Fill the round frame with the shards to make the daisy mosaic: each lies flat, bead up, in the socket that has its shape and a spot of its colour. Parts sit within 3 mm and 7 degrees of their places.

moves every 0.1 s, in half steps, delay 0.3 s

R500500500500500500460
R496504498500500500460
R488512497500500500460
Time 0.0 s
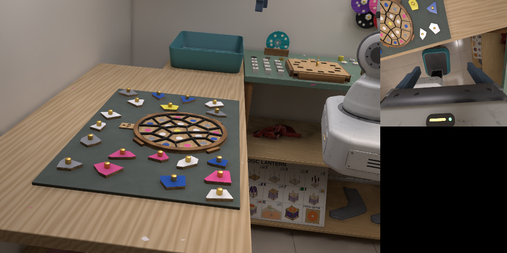C524 R555534559500600500526500597110e624447502

R467534489500500500460
R440562482500500500460
R415586477500500500460
R403598474500500500460
R396604471500500500462
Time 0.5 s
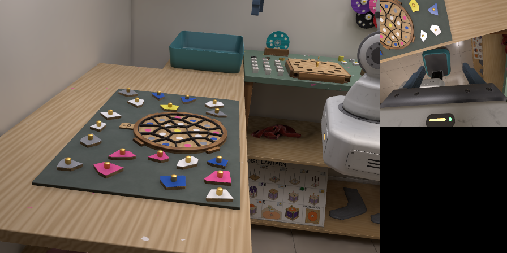C524 R549541557500600500526500596079e619448506

R396606469500500502500
R394606471
R396606471
R396606471
R396606471
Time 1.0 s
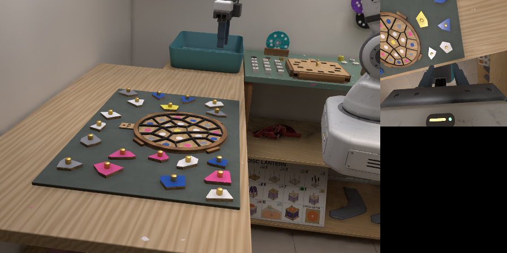C524 R524567550501600500526500596034e592455516

R401602472
R407598473
R427582479
R457564488
R479540496
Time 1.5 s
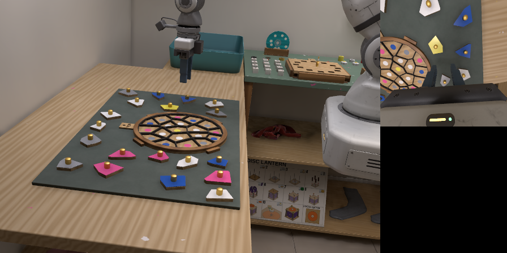C524 R499593542501600500526500596032e564472521

R494524499
R498512500
R500504500
hold
hold
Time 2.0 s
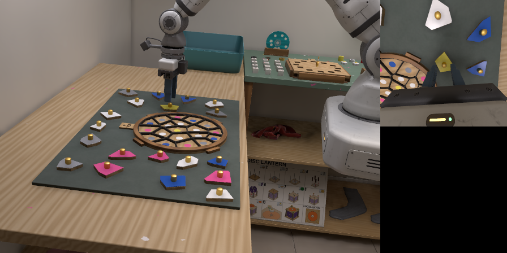C524 R493604541500600500526500596032e556480521

R502510502
R502522502
R502526502
R500520500500500500468
R500510500
hold
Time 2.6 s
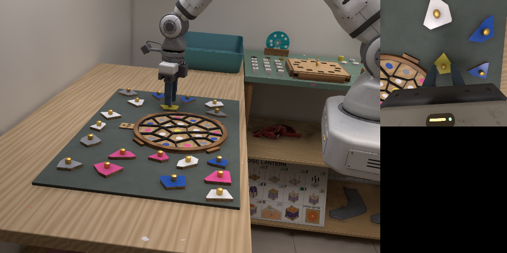C524 R493607541500600500526500596032e555481522

hold
hold
hold
R502496500
R502484500
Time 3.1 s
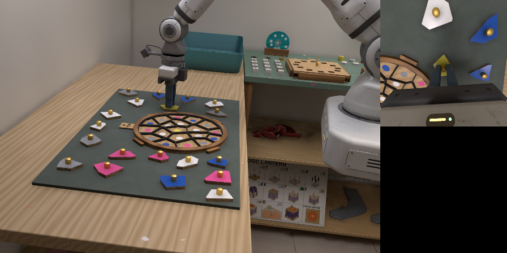C524 R493609541500600500526500596011e554482522

R502466498
R501450490500498500500
R503442474500496500500
R512456440500490500500
R518476406500484500500
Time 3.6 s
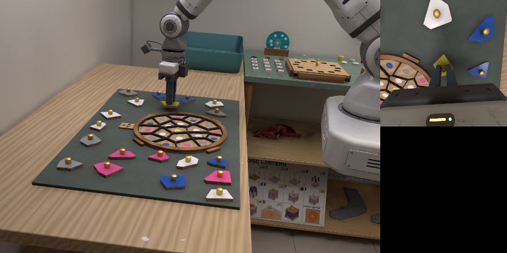C524 R493603540500600500526500597011e557479521

R521492377500480500500
R522498367500478500500
R523504371498478498500
R520512385498480498500
R514524420498488500500
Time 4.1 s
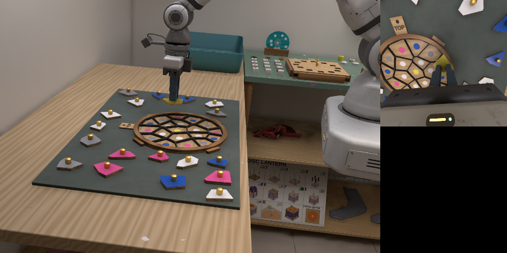C524 R497597516500600501512499599011e562471508

R507532455500494500500
R502532484
R500526496500498500500
R500514500
hold
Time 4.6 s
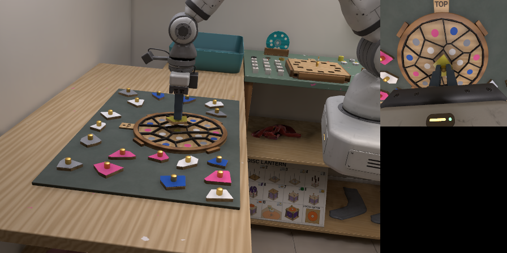C524 R500602498500600500502500600011e561472499

hold
hold
R500504502
R500510502498500500500
R500516502
R500516500500500500513
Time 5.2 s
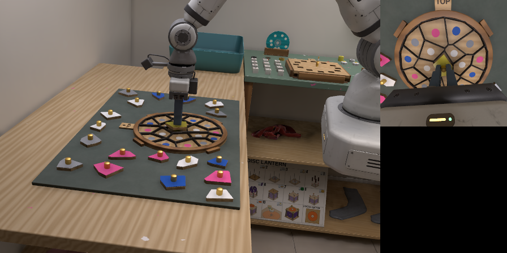C524 R500605498500600500502500600011e559474499

hold
hold
hold
hold
R500500500
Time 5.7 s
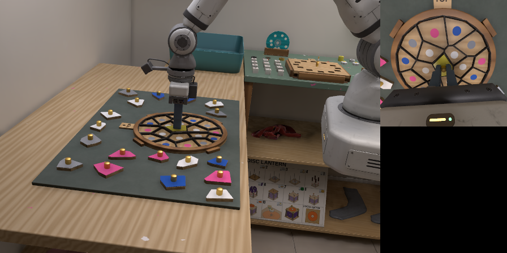C524 R500608498500600500502500600020e557475499

R500498500
R500488500
R502476498
R503464490
R505458473500500500508
R511468436
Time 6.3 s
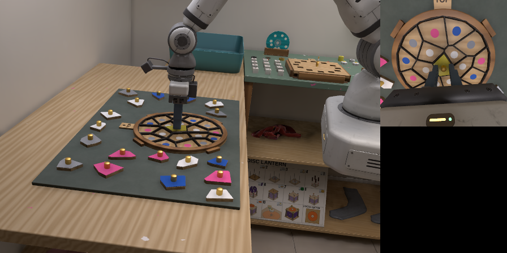C524 R500606498500600500502500600024e558475499

R518482400
R525494371
R526498361
R526502365
R522508379
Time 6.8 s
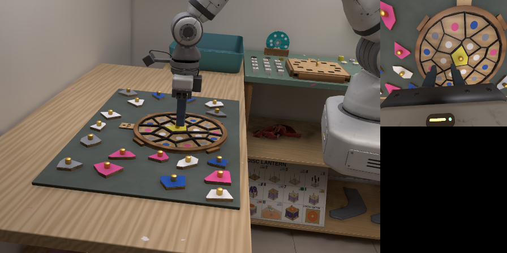C524 R504599480500600500502500600032e564470490

R515516416
R509522453
R502520484
R500516496
hold
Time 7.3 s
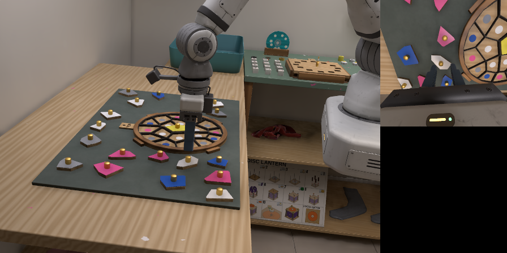C524 R509602454500600501502499600032e565472476

hold
R500500500
hold
R500502500
R500510502
R500520502
R500524502
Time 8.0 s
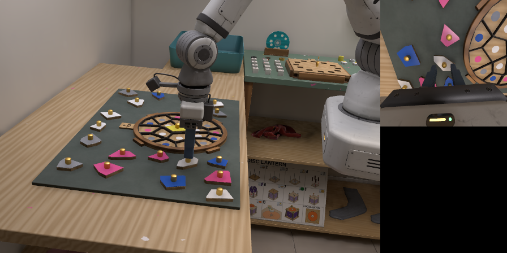C524 R508604454500600500502500600032e564474475

R500520500500500500468
R500512500
hold
hold
hold
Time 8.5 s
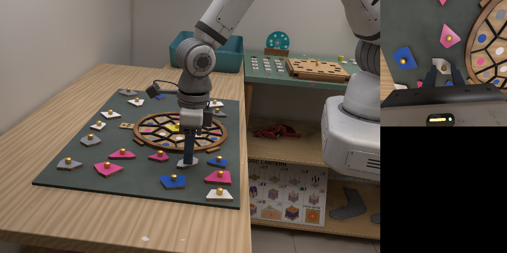C524 R508609454500600500502500600027e561476474

hold
R500496500
R500482500
R500466502500502500500
R499450512500510500500
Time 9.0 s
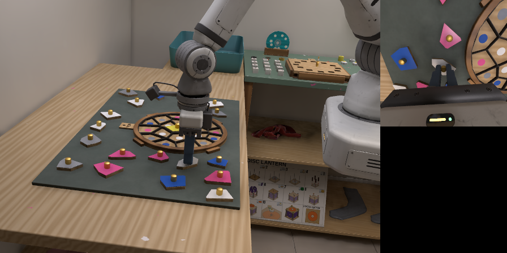C524 R508609454500600500502500600011e561476475

R499444526500520500500
R494456561500546500500
R490476594500574500500
R487492622500596500500
R486498634500606500500
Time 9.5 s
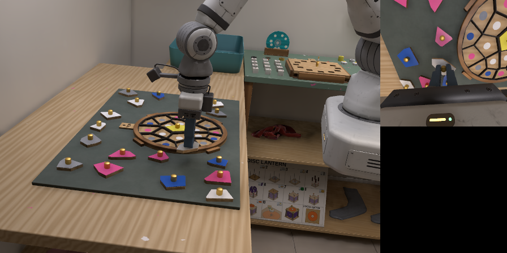C524 R508598460500600500518500598011e567470480

R484500638500610500500
R484500638502608500500
R485506628502602500500
R490512614502590500500
R492524579502564500500
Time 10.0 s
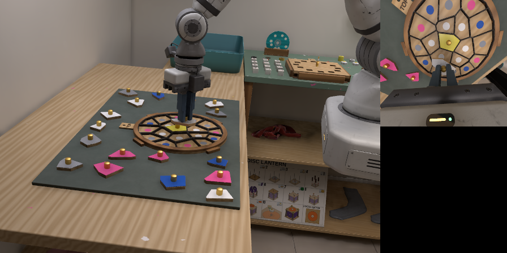C524 R504597493500600499589500546011e565468497

R495532545502536500500
R498532516
R498524504500504502500
R500514500
hold
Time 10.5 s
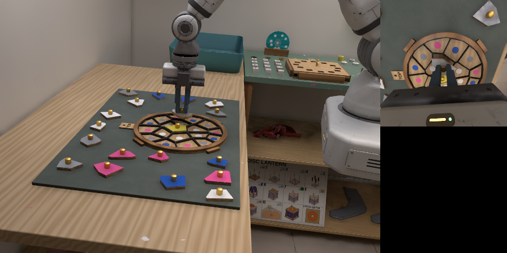C524 R502603511500600500600500499011e561472506

hold
hold
R500504498
R500510498500498498500
R500514500
R500514500500500498513
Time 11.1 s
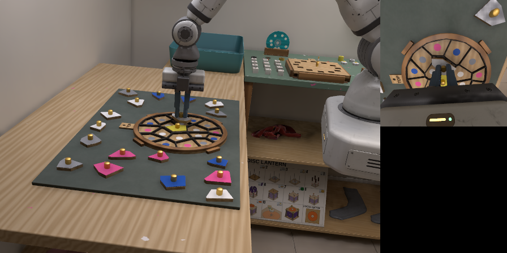C524 R502605511500600500600500498011e560473506

R502510500
hold
hold
hold
hold
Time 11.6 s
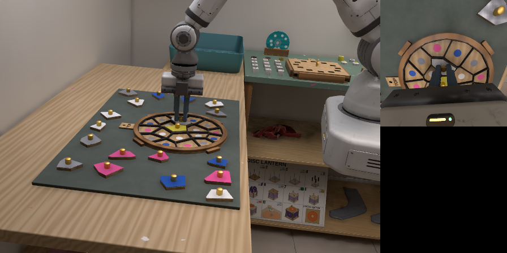C524 R502608510501600500600499499021e558475506

R500498500
R500488500
R498474502
R495462507
R484458516500500502508
R462470538
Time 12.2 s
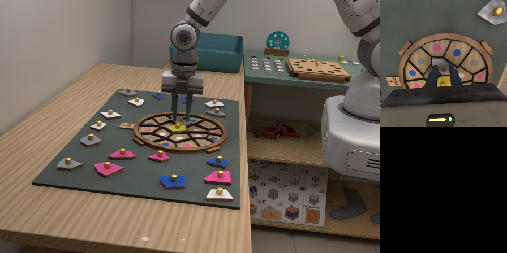C524 R502605510501600500600499499024e559474506

R440482563
R424496580
R415498587
R413500589
R415500589
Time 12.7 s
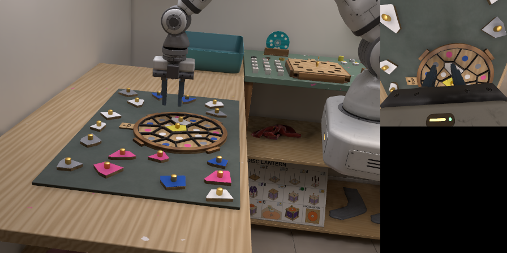C524 R491599522500600500600500499032e557476511

R420504585
R429508576
R449516552
R471520529
R489520511
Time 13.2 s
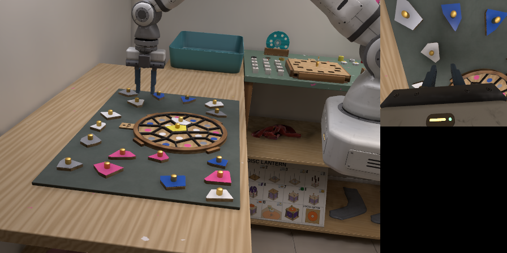C524 R470600544501600499600499499032e546492523

R498516504
R500508500
hold
hold
hold
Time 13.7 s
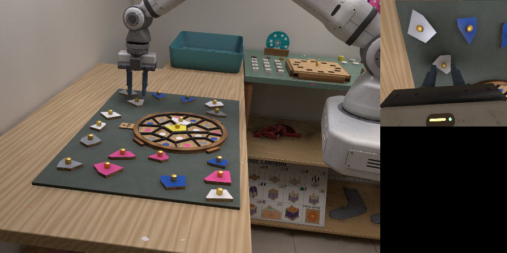C524 R466604548500600500600500499032e543498525

R500512498
R500522498
R500526498
R500520500500500500468
hold
R500504500
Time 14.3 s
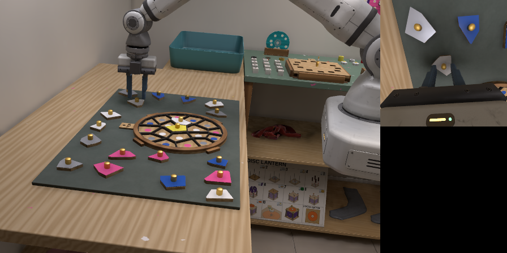C524 R466608547500600500600500499032e542500525

hold
hold
hold
R502496500
R502482500
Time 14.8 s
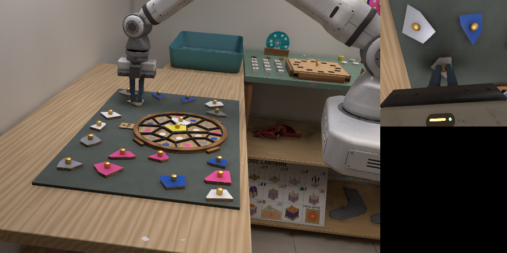C524 R466609547500600500600500499011e542501525

R502466500
R508448495500496500500
R516442484500490500500
R540454460500478500500
R562476437500466500500
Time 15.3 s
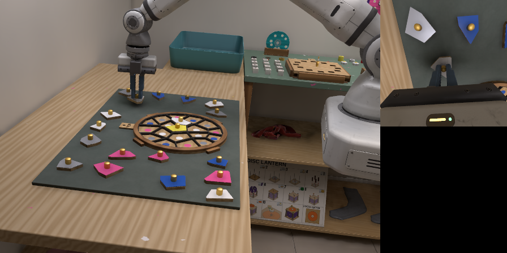C524 R467603547500600500600500500011e544497525

R582490421500456500500
R590496414500450500500
R593498410500448498500
R593500408500448498500
R591500410500450498500
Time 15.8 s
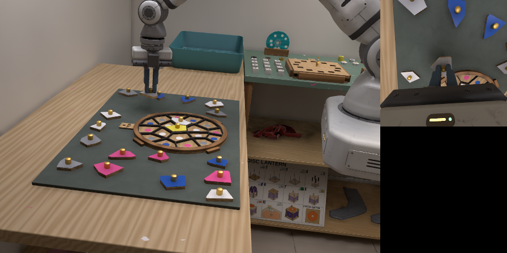C524 R483597531499600500595501530011e554480516

R591500412500450500500
R586504417500452500500
R575512426498458498500
R551524448498472498500
R529532471500484498500
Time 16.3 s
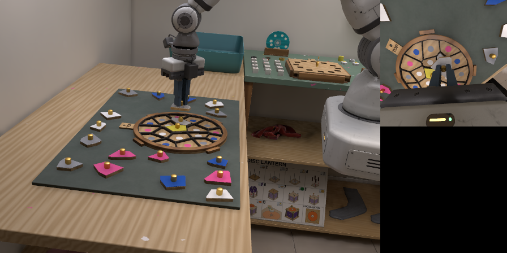C524 R506597509499600501573500568011e566467504

R511532489
R504526496500498500500
R500514500
hold
hold
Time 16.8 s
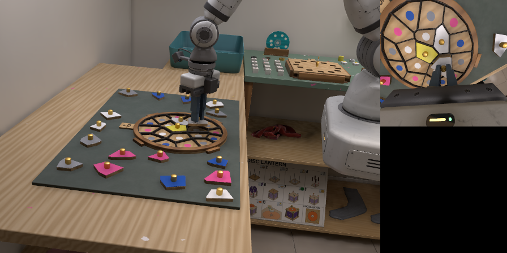C524 R513604501500600500562500578011e565468501

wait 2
R500506500
R502512500498500500500
R502516500
R500514502500500500513
R500510500
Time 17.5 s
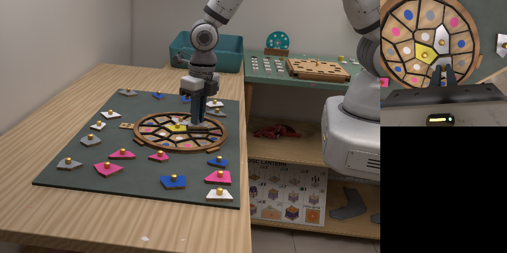C524 R513605501500600500562500578011e564469501

hold
hold
R500496500
R500486500
R500474502
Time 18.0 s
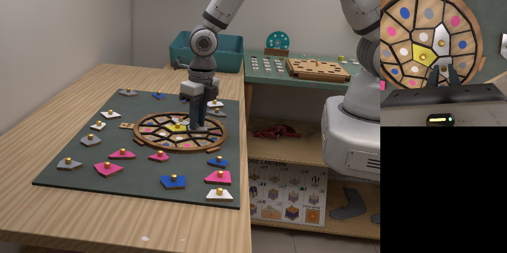C524 R513608501500600500562500578024e563470501

R505464510
R509460525500500500508
R516468559
R523482590
R530494616
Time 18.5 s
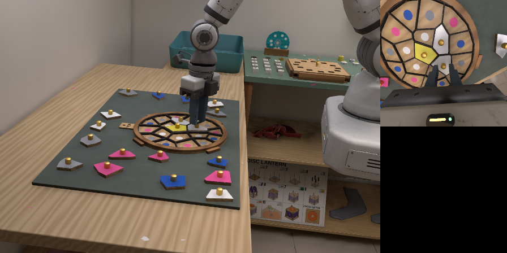C524 R514602503500600500562500578024e568466502

R533498627
R536500633
R536500633
R533504625
R527508610
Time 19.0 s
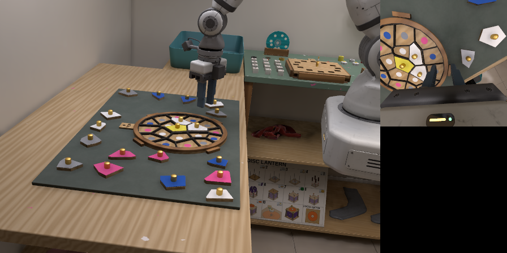C524 R521599528500600499562501578032e573464516

R520516576
R511520543
R504520518
R501516506
hold
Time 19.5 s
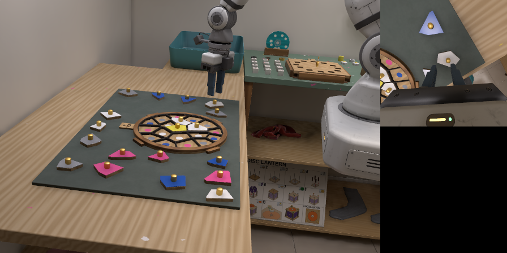C524 R528601554500600499562501578032e575467529

hold
hold
hold
R500512498
R500522498
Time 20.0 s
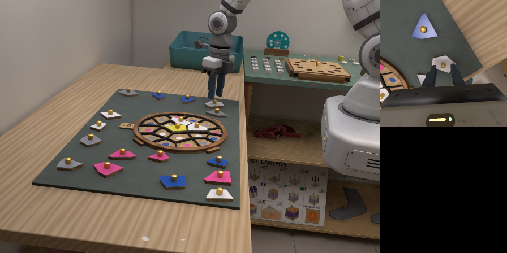C524 R528604555500600500562500578032e574468530

R500526498
R500520500500500500468
R502512500
hold
hold
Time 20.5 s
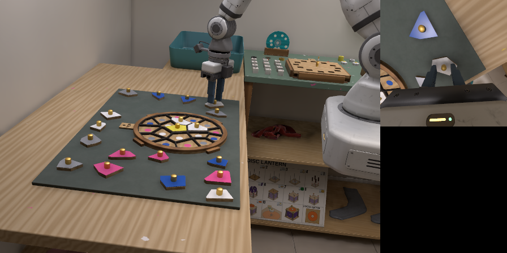C524 R528608555500600500562500578032e571470531

hold
hold
hold
hold
R500496500
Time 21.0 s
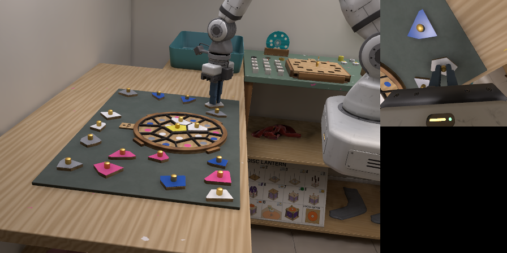C524 R528609555500600500562500578011e570471532

R500484500
R500466498
R497450490
R491444475500498500500
R478456442500494500500
R466476407500492500500
R456492382500492500500
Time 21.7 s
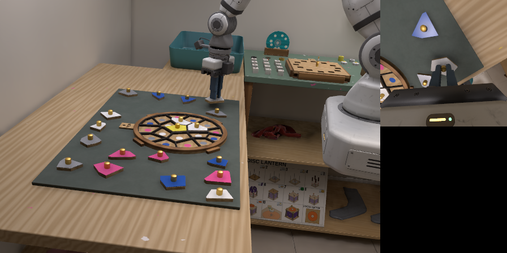C524 R527601554500600500562500578011e575466527

R450498370500490500500
R450500364498490500500
R450500362498490500500
R450500364498490500500
R452500366498490500500
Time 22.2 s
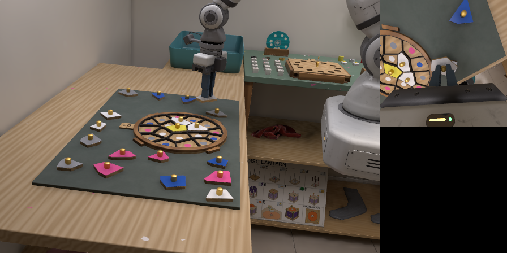C524 R518597528500600501556499583011e572464512

R455506374498490500500
R458512388498490500500
R470524421
R483532455
R494534484
